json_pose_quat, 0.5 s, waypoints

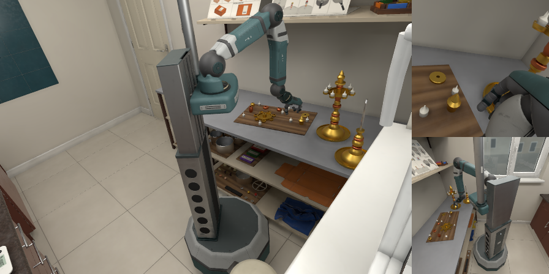R 439 301 139, -7 30 -95, 97 22 0, 30, tips 15 15 124, 15 78 125, 6 43 74. Base. Camera 244 -1036 865, -21 82 -53, 98 15 -15
{"arm": {"position": [0.439, 0.301, 0.139], "rotation": [0.121, -0.615, -0.773, -0.095], "gripper": 0.030, "thumb": [0.015, 0.015, 0.124], "index": [0.015, 0.078, 0.125], "middle": [0.006, 0.043, 0.074]}, "base": [0.000, 0.000, 0.000]}

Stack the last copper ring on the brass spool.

{"arm": {"position": [0.357, 0.484, 0.115], "rotation": [0.136, -0.471, -0.869, -0.075], "gripper": 0.031, "thumb": [0.015, 0.016, 0.124], "middle": [0.006, 0.043, 0.075]}}
